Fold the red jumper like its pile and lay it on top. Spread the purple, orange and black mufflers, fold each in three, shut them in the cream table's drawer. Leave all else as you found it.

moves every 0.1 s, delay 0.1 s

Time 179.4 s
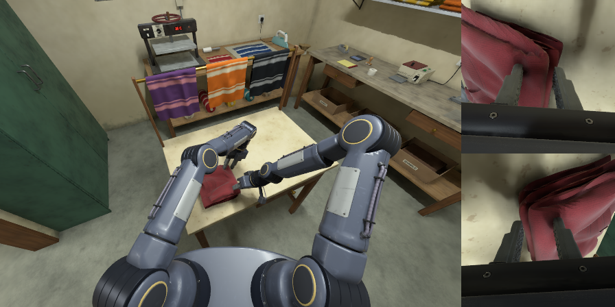C550 R508681350448583518417456465036e578567318 L496681378463589473583544534036e476605331 E500550

R508483503 L508483502
R510479503500500500503 L510479502500500499503
R511474504 L510475503
R509474503 L509473503
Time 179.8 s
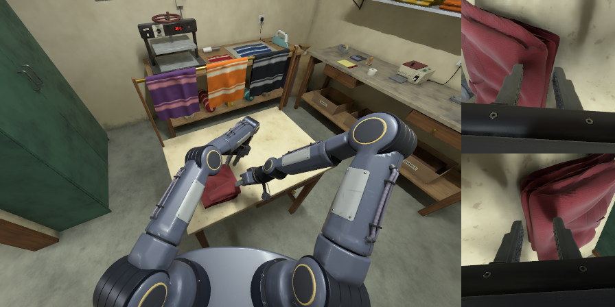C550 R512674352448583519417456465036e581561312 L500674380464590473583543534037e481605330 E500550

R505482502 L505482501
hold
hold
hold
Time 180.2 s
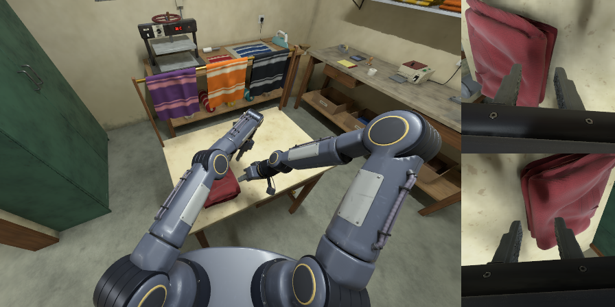C550 R514668353448583519417456465039e582558309 L502668381464590473583543534039e484607329 E500550

hold
hold
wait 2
R498500499 L497499498
hold
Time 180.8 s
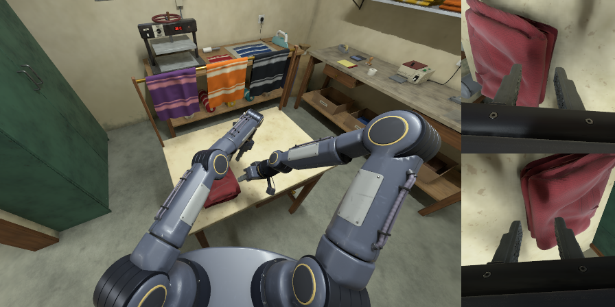C550 R513668353448583519417456465039e581558309 L502668381464589473583544534039e483606329 E500550

hold
hold
L494496496502496500500
L489492494504492499500
